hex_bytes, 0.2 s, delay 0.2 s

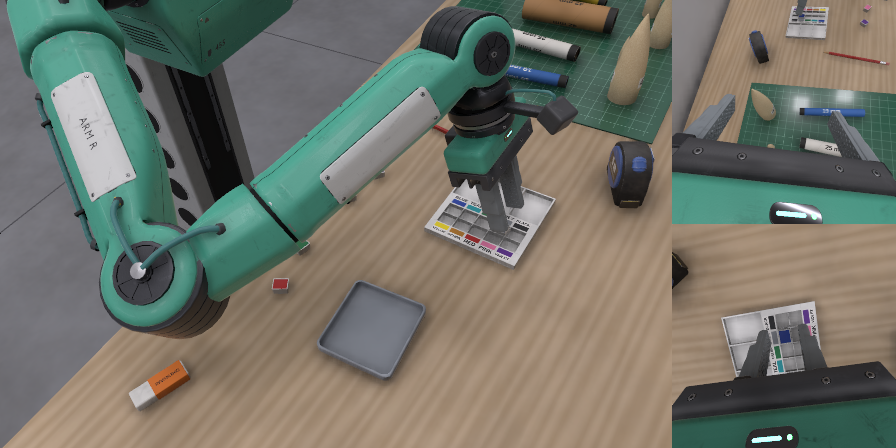R 150 516 470, 26 95 -19, -58 -1 -81, 33. L 347 361 807, -26 66 -70, -82 23 52, 110. Camera 561, -7 74 67, 99 10 0

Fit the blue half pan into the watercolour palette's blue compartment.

7DA7F78658097F5803C01800800800800800800000
